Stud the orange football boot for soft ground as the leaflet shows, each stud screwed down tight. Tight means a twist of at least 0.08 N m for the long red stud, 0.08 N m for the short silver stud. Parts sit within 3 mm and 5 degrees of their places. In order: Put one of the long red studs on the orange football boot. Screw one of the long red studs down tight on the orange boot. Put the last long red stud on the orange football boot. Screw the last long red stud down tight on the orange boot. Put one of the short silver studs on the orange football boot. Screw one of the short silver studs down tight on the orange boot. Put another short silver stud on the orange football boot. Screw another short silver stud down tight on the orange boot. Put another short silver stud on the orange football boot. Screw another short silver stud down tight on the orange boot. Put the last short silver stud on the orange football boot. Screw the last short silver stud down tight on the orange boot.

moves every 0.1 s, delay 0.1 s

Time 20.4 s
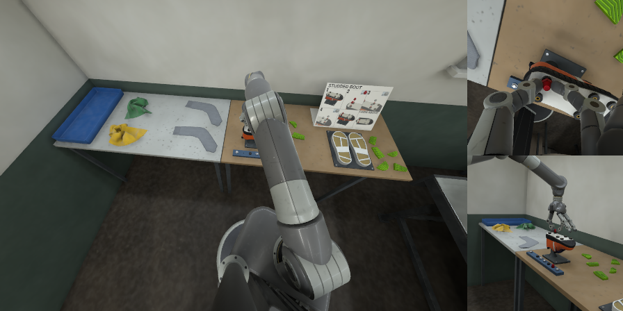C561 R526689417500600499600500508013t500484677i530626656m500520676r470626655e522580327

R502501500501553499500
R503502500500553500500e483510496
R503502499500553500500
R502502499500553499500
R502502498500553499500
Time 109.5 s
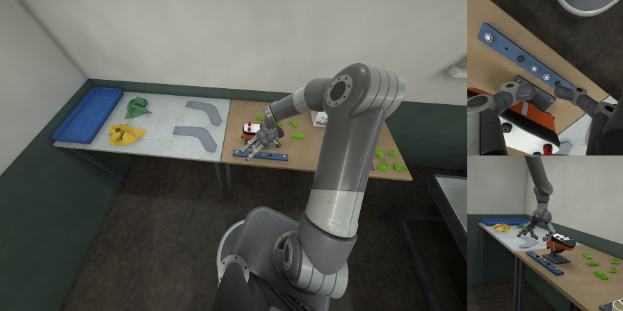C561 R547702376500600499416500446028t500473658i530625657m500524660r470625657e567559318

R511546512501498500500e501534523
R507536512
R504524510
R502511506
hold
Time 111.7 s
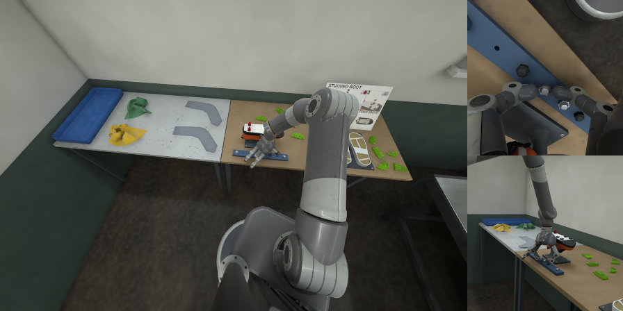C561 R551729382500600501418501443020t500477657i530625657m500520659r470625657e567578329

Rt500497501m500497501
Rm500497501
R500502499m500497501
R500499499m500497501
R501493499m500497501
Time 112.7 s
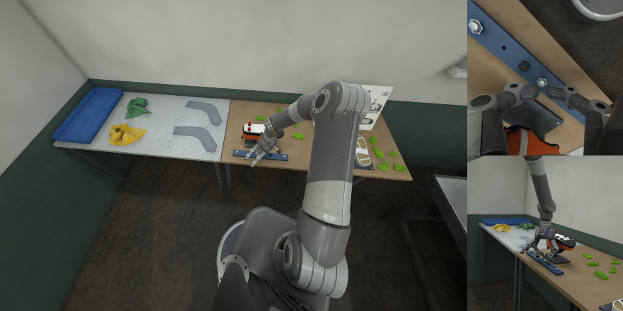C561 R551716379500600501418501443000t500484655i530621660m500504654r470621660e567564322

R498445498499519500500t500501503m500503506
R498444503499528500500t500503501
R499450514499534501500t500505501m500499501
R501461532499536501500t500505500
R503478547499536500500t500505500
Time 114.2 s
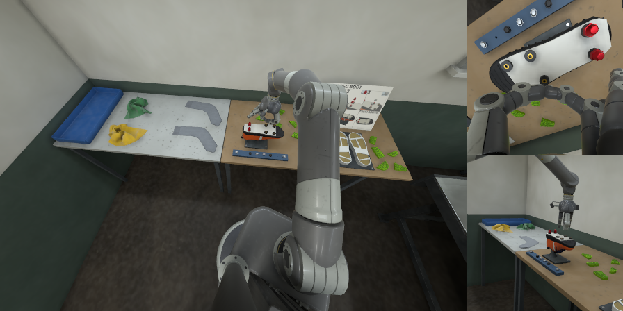C561 R552684416500600500419500559000t500490657i530607670m500506659r470607670e556571328

Ri500496502r500492505
R500500492500495500500t500513491i500498501m500477483r500497502
R499500480500486500500t500502497i500507495m500493493r500509494
R499499467500477500500t500489500i500518487m500512499r500516490
R499499457500469500500t500484501i500519486m500519501r500522485
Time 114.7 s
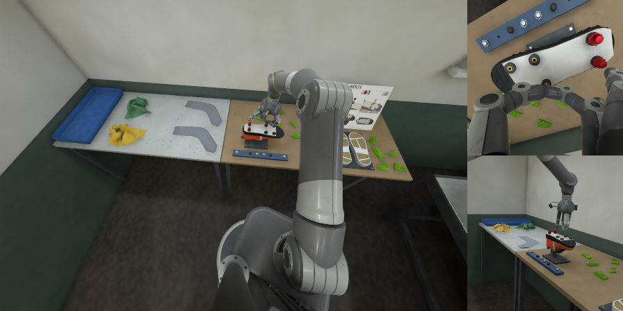C561 R552685410500600500411500546000t500488657i530607670m500506659r470604672e558564323

R499500452500466500500i500514489e509468476
R499502451500466500500r500510492
R499511457499466500500
R499526468499466500500r500502498
R500540481499466500500
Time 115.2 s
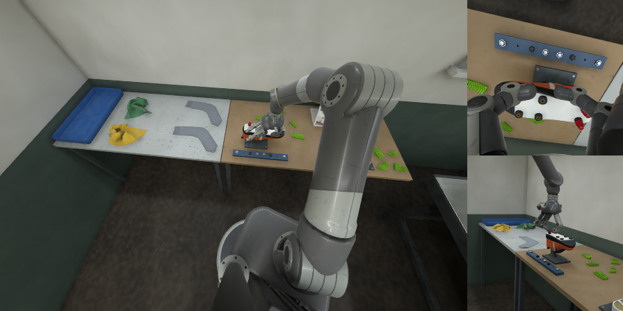C560 R552688385500600501402500482027t500474657i530625657m500524660r470624657e564553314

R500547492499467500500
R500548498500475500500r500503497
R500548500500489500500
R500543500500498500500
R500535501
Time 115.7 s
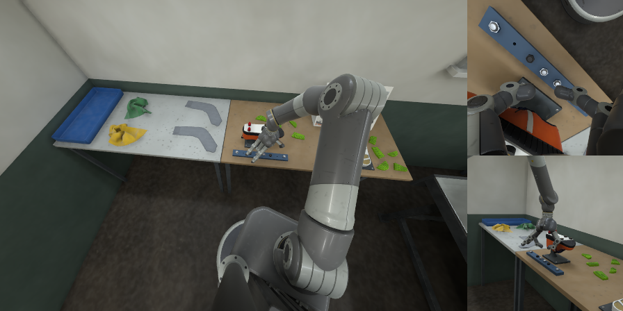C561 R551714382500600499418500442028t500473658i530625657m500525660r470622659e568569324

R500523500
R500509500
R500501499
hold
hold
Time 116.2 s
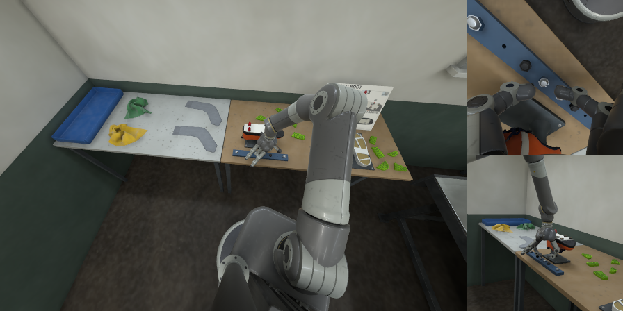C561 R551722382500600500418500442028t500473658i530625657m500525660r470622659e568573327

R501507501
R501514501
R500515500
R500511500
R500508500
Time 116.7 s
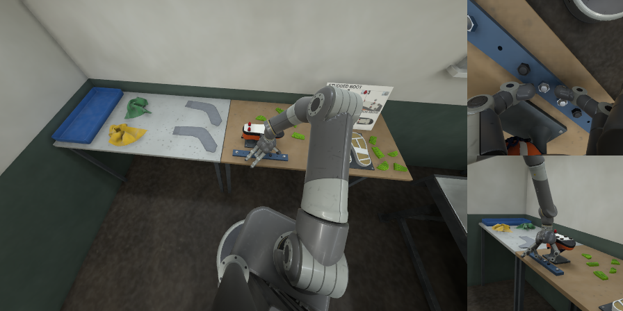C561 R551728382500600500418500442028t500473658i530625657m500525660r470622659e567577329

R500507500
hold
hold
Rt500503501m500497501r500502498
Rt500504501m500496501
hold
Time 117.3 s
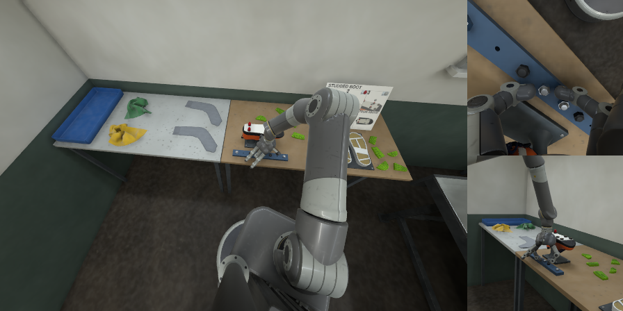C560 R552729382500600500418500442026t500474657i530625657m500523659r470622659e567578329

Rt500503501m500496501
Rt500502501m500496501
Rt500502501
Rt500498501m500496501
Rt500498501m500501501
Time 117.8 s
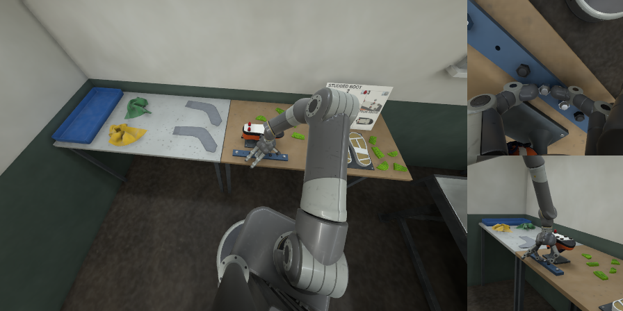C561 R552729382500600500418500442017t500477657i530625657m500518659r470621660e567578329

Rt500505498i500497502m500491496r500501499
Rt500512494i500494505m500481489r500498502
Rt500517491i500493506m500474484r500494505
Ri500492506m500476485r500492506
Rt500517492i500492506m500475485r500492506
Ri500492506r500493505
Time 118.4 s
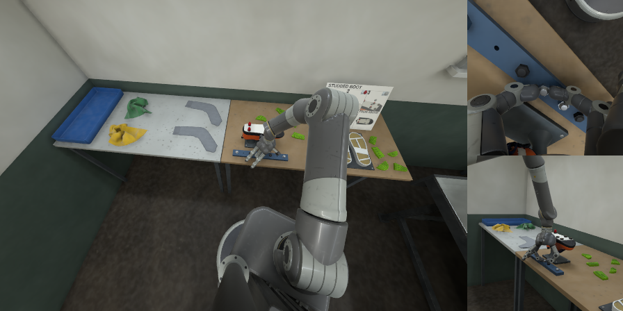C561 R552729382500600500418500442010t500480655i530616664m500514657r470614666e567578329

R500501499i500492505r500493504
R499500499i500492505r500494504
R499499499i500492505m500476486r500495503
R499497499i500492505r500494503
R500495499t500517491i500492505m500475485r500496502
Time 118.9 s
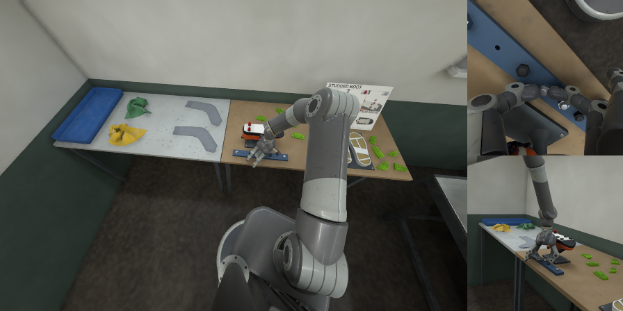C561 R551728382500600500418500442008t500481656i530605672m500513657r470606671e567577329

R500493499t500519490i500494503m500476486r500496502
R500490500i500497501r500496502
R500489500
R500492500i500498501m500474484r500496502
hold
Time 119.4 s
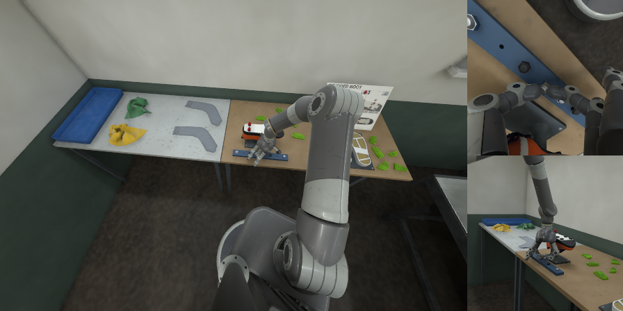C561 R551724382500600500418500442008t500482658i530597675m500513659r470599675e567574327

hold
hold
R507497495
R514494490500498500500
R517493490502491498500
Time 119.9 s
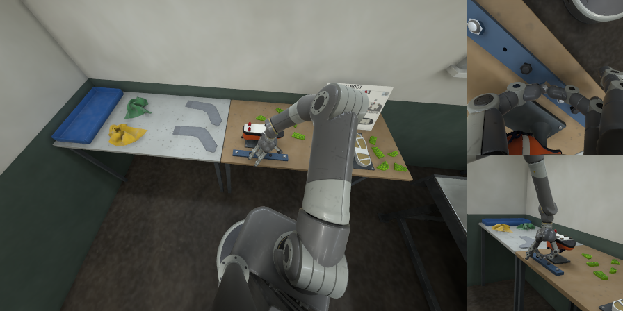C561 R555722380500600500419500441008t500482658i530596676m500513659r470597676e570572326

R515495493503484496500
R515497496504481496500
R517498498504481496500
R518499497504481496500
R516499498505481497500
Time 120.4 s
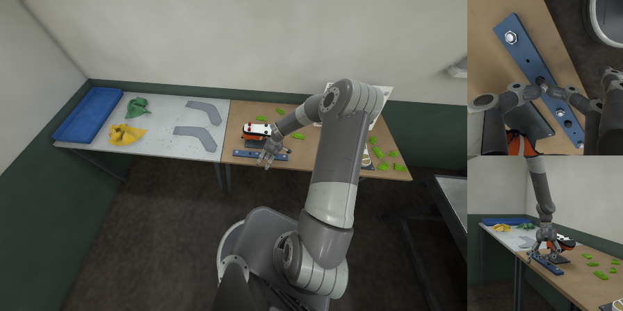C561 R563721378506599508444510418008t500482658i530596676m500513659r470597676e571567323

R516498499505481497500
R517499498505481497500
R517500499506481498500
R516501500506482499500
R513506502504486499500
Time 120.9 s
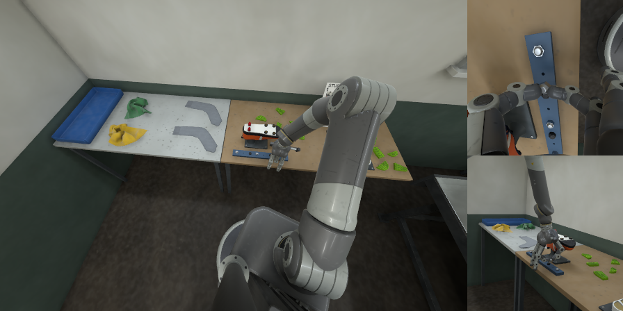C561 R573720377505598521478521405008t500482658i530596676m500513659r470597676e575564320

R509510505503490499500
R505507504
R501502502
R500500500500500500500
hold
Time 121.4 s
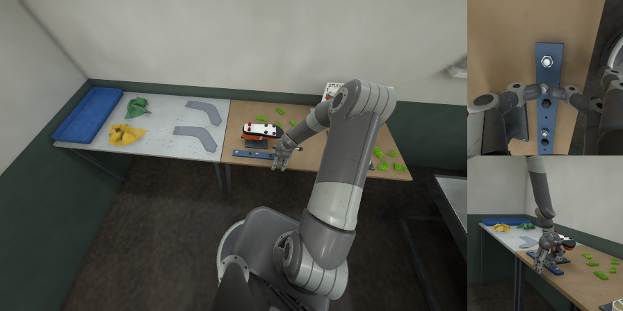C561 R575723379503597524487524404008t500482658i530596676m500513659r470597676e576566321

hold
R499502501
R498505501
R498507501
R498506501
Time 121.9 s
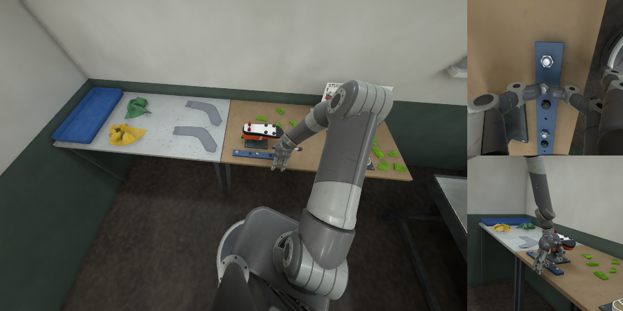C561 R574725379503597524487524404008t500482658i530596676m500513659r470597676e575568322

R498504501
R498503500
R499503500
R500503500
R500502500
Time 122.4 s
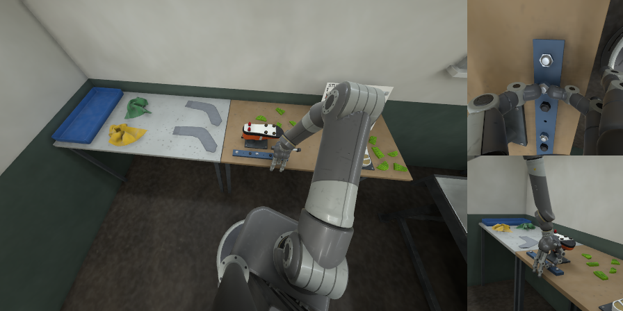C561 R574727380503597524487524404008t500482658i530596676m500513659r470597676e573570324

R500502500
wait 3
Rt500509494m500485492
Rt500501500m500499500
Rt500498500m500501500
Rt500497500m500503500
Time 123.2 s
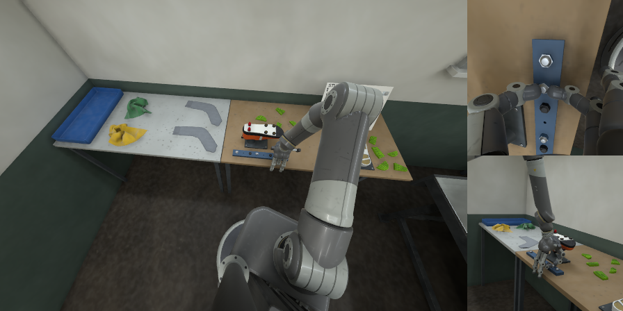C561 R574728380503597524487524404009t500481658i530596676m500514660r470597676e573570324

Rt500497499m500504500
Rt500493499i500508496m500509500r500508496
Rt500492500i500517490m500512501r500516490
R500500500t500495500i500521487m500512501r500516490
Ri500519487m500510502r500515490
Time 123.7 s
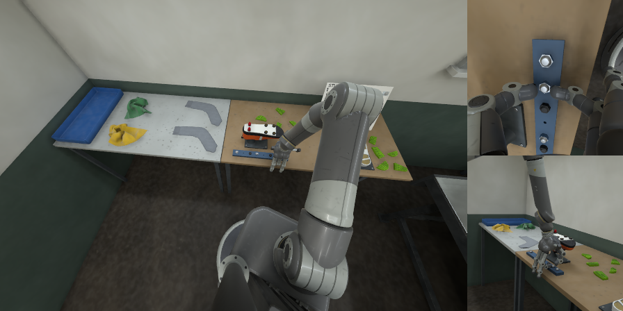C561 R574728380503597524487524404024t500474658i530606671m500521658r470607670e573570324

Ri500513490m500508502r500513490
Ri500508493m500506502r500510492
Rt500501500
Ri500503497m500503503r500504497
hold
